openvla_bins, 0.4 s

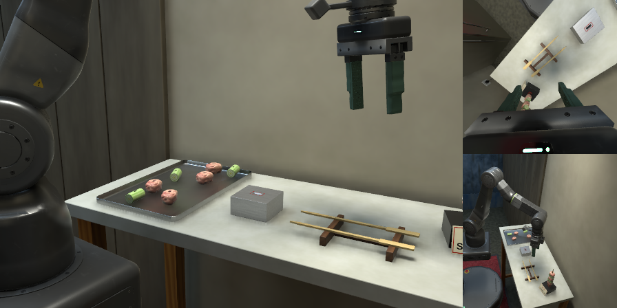R 214 -76 696, 10 97 22, -38 -16 91, 75. Camera 332, 0 -96 -27

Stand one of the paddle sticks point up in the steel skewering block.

127 156 139 131 180 112 134
